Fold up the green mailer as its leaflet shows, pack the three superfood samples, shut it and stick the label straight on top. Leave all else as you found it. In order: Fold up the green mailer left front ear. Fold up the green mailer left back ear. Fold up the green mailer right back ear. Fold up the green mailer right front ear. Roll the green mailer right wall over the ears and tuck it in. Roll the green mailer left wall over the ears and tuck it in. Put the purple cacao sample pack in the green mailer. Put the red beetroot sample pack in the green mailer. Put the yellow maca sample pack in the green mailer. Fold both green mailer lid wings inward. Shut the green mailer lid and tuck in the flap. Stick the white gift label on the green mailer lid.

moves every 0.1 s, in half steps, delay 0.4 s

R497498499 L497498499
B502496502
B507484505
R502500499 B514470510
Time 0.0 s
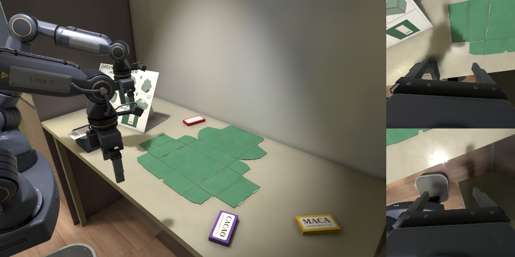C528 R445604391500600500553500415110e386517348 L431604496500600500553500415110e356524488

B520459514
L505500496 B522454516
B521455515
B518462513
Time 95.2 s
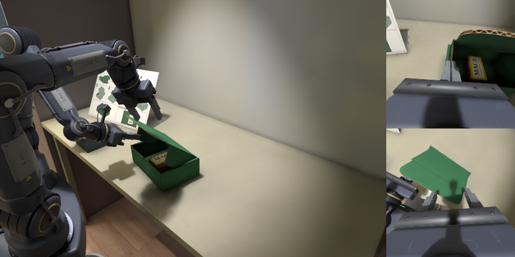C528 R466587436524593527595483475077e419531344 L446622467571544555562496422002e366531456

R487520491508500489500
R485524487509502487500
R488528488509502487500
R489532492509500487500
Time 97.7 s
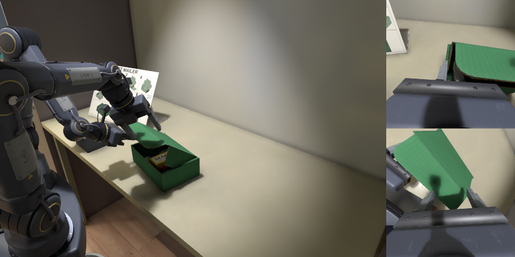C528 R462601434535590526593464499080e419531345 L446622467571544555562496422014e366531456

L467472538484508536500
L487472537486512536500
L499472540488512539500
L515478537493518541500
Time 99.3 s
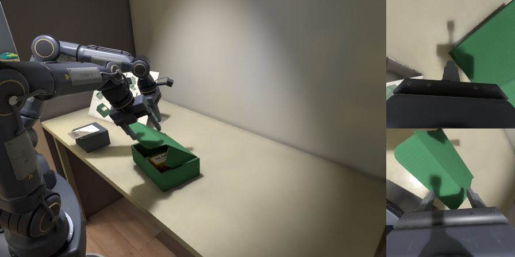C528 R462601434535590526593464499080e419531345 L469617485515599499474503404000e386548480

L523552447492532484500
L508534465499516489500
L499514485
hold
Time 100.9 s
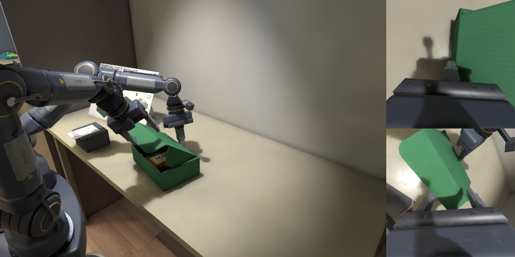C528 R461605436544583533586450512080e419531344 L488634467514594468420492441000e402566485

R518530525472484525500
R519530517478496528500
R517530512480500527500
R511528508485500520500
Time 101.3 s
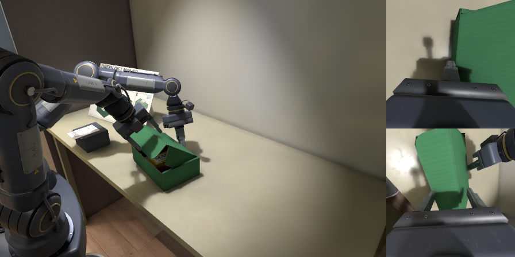C528 R463613443537589528573454550080e424530359 L488634467514594468420492441000e402566485

R507524506492500511500
R504522503
R502520499
R499520498 L491486504
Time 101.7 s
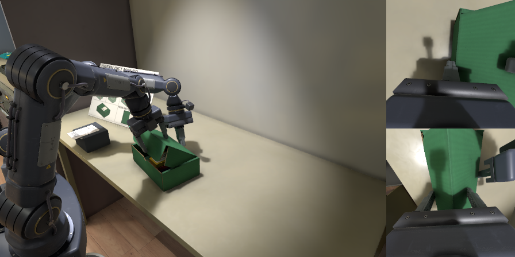C528 R466619446519597514577477559080e431532370 L488634467514594468420492441000e402566485

R496518495497500504500 L483466521
R493516494494500507500 L471446541505500496500
R492516493494502507500 L454436557515500489500
R489516492494502510500 L435444560522502485526
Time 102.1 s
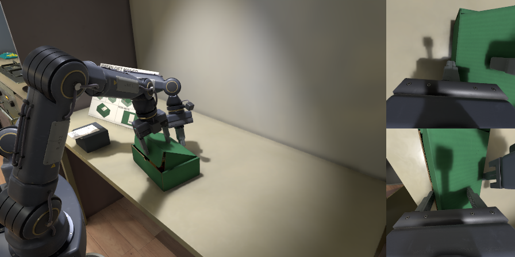C528 R467623447514598511578482560081e433534373 L488634467514594468420492441000e402566485

R489516490489500514500 L417458559526502481500
R489516492488500517500 L407472555528502480500
R493514494488500517500 L402480551528500480500
R496512495487500515500 L399486535530500479500
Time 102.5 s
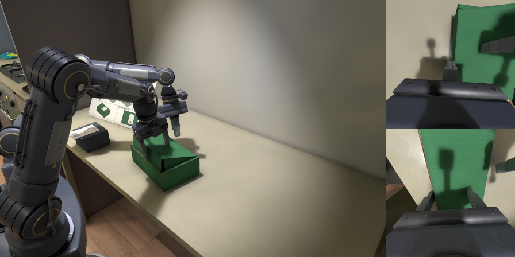C528 R466627446511599509579486560080e435535375 L480622477519595474419500441000e388555488

R496512497489500514500 L394492510530502479500
R498510496492500511500 L400498477528502480500
L417504438528500480500
L436510413528502480500
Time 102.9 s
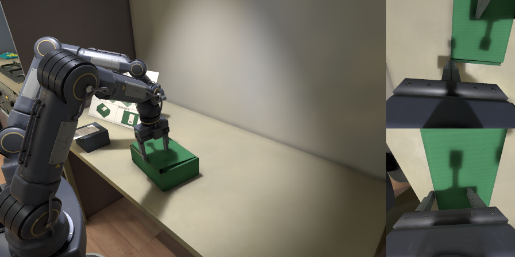C528 R464630445500600501579499561080e438537380 L460617489534594495421525444015e361539486

R498508496 L447514403526502481500
L459514413527500483500
L469510431528500480500
L481504456521500483500
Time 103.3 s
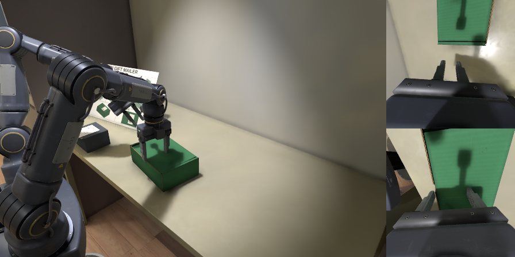C528 R464630445496600497579505561080e440539381 L442616484547587512426547451026e343533477

L493500481509500491500
hold
hold
hold
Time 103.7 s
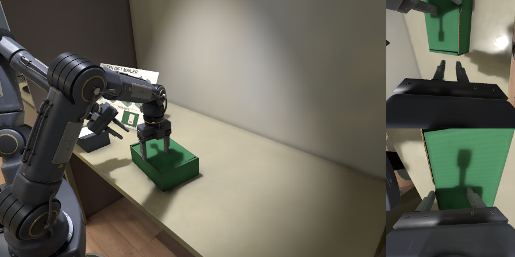C528 R464630445496600497579505561079e440539381 L432619465560574529434567465026e337531470

hold
hold
L500500500
hold
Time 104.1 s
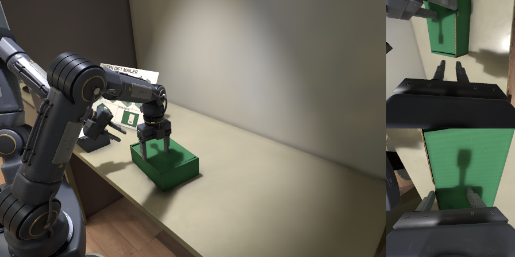C528 R464630445496600497579505561080e440539381 L431619463563571532437571468026e338531470

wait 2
R498508496497502504500
R502508495 B499501501
R506508490 B498502503
R510508489497502504500 B497503505
R513508485 B497504506
R516508483497504504500 B496505507
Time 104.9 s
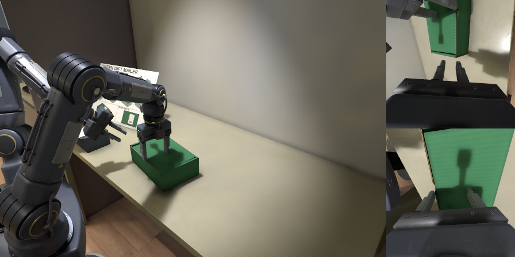C528 R464630445496600497579505561079e440539381 L431619463563571532437571468026e338531470

R520508482 B494506508
R524508480496504502500 B493506509
R525508477496506502500 B493507511
R528508475497506504500 B492508512
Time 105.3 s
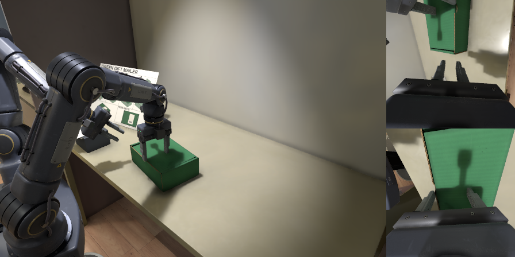C528 R465630445495600497579506561079e439539382 L428619465562571533438571466026e334531470

R534508473497506504500 B491509513
R533508471497506504500 B491509513
R536508469497506504500 B490510514
R538508469497506504500 B489510515
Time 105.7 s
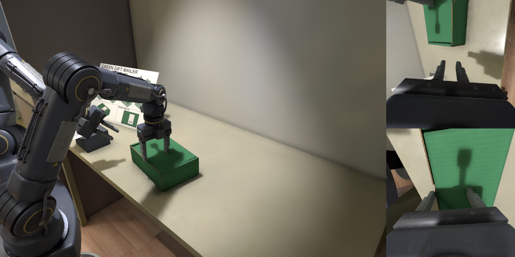C528 R465630445496600496579505560079e437539383 L422619467561571535438571465026e329531470

R540508468499508503500 B489511516
R541508465499508503500 B489511517
R543508464497508504500 B489511517
R544508466497506504500 B488511517
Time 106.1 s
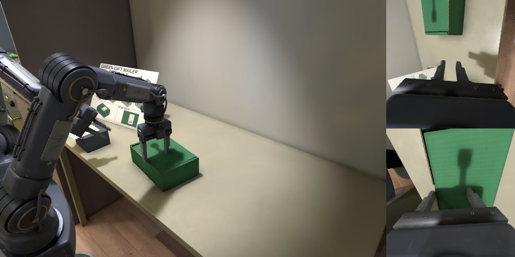C528 R465630446496600496579506561080e433539385 L413619471560571537440571462026e321531470

R545508465497508504500e511506499 B488512518
R543508464497508504500 B488512518
R542508467497508504500 B488512517
R542508467499506503500 B488512517
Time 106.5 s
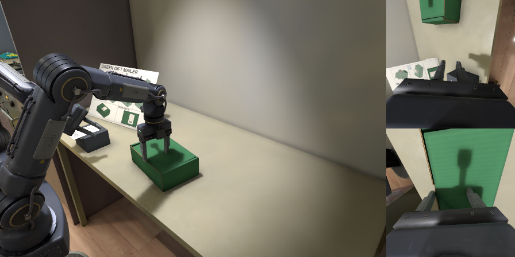C528 R465630446496600497579505561079e428540387 L401619475558571541442571459026e307531468

R540508468499506503500 B489511517
R538508469497506504500 B489511516
R537508471497506504500 B490510515
R535508472497506504500 B490510515
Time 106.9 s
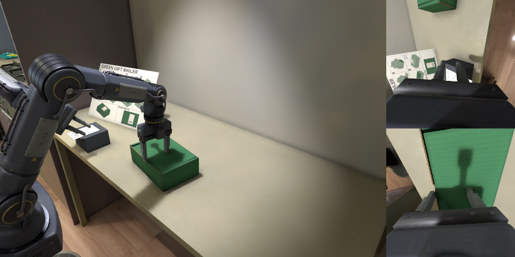C528 R465630446496600497580506560079e424541390 L391619478556571543444571456026e299530467

R534508473499506503500 B490509514
R531508476499506503500 B491509513
R529508477 B492508512
R524508480497504504500 B493507511
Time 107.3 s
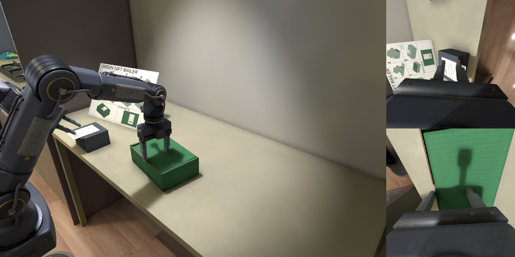C528 R465630446496600496580506560079e420542393 L379619481553571546447571453026e286530464

R523508483 B493507510
R519508484500502504500 B494506509
R515508489500502504500 B495505507
R511508490 B496504506
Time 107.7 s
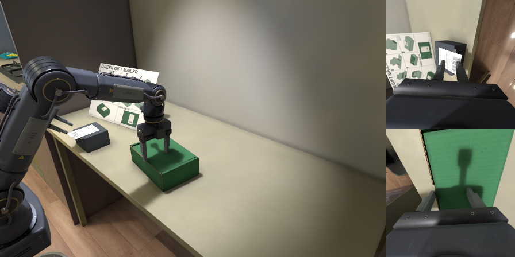C528 R465630446496600496580505560079e417543395 L371619482551571548449571451026e279530462

R507508492 B497503505
R503508496499500503500
R500508500 B499501501
hold
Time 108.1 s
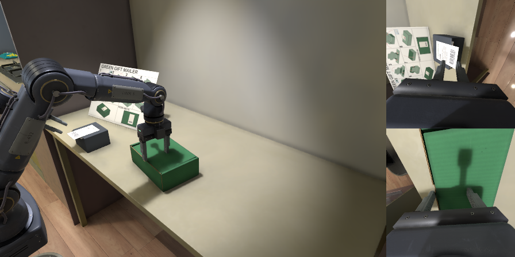C528 R465630446496600496580506560079e415544396 L366619483550571549450571450026e275530461

hold
hold
R500476500502500499500 L504520498
R505454497503500496460 L506542499
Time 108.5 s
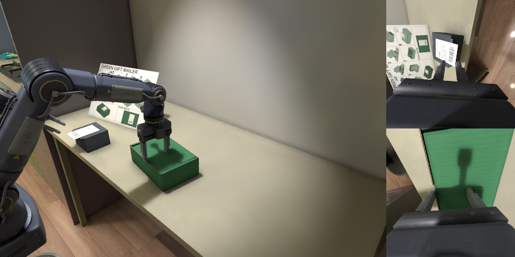C528 R465630446496600496580505560079e415545396 L364619483550571550450571450026e273530461

R527450487503500496460 L507546497
R551458476502498499460 L508540498
R571474468502500499460 L513528509
R578488467503500496462 L518514520
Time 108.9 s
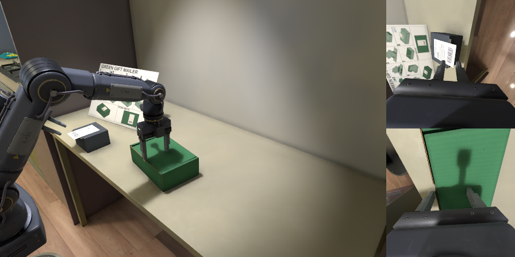C528 R465627446497600497580504560080e414544396 L365623483550571550450570450026e275530461

R579494467 L522508523
R575496467503500496500 L521504521
R560496473503500496500 L514502515
R542496482503498496500 L507496510
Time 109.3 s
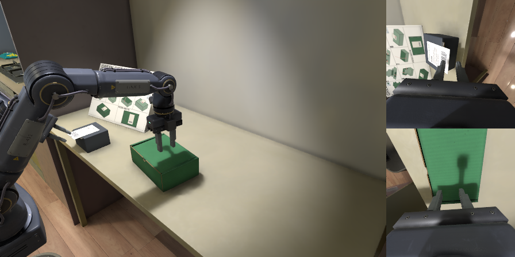C528 R480620440499600499580501561040e418547394 L368631485550571550450570450026e287532467

R522496490 L503488505
R503498496501500497500 L500478500
L497472499
L495474498
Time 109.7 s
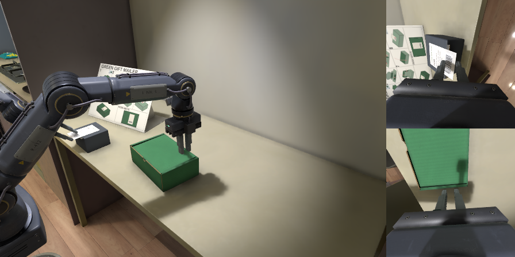C528 R493619434501600501579499561018e424552395 L372631489550571550450570450026e290532469

L496484497
hold
hold
L497500499500502500474
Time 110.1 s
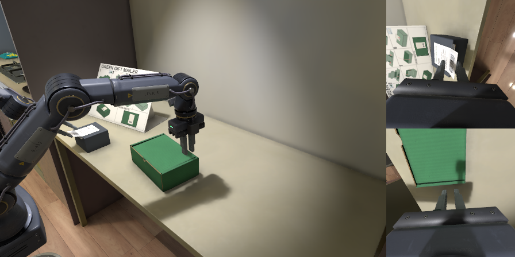C528 R495619433502600502579497561018e425553395 L372627489550571550450571450026e287532467

hold
hold
hold
hold
